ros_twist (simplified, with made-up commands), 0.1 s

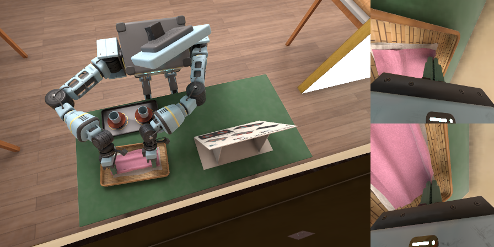R 661 -330 34, 56 -4 -83, 83 -5 56, 2. L 671 -125 34, 56 -4 -83, 83 -7 56, 2. Base. Camera 878 -47 999, -38 13 -91, 23 97 4

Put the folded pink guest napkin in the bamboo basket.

right_twist: {linear: {x: 0.000, y: 0.000, z: 0.000}, angular: {x: 0.00, y: 0.00, z: 0.00}}
right_gripper: {position: 0.005}
left_twist: {linear: {x: 0.000, y: 0.000, z: 0.000}, angular: {x: 0.00, y: 0.00, z: 0.00}}
left_gripper: {position: 0.000}
cmd_vel: {linear: {x: 0.000, y: 0.000}, angular: {z: 0.00}}
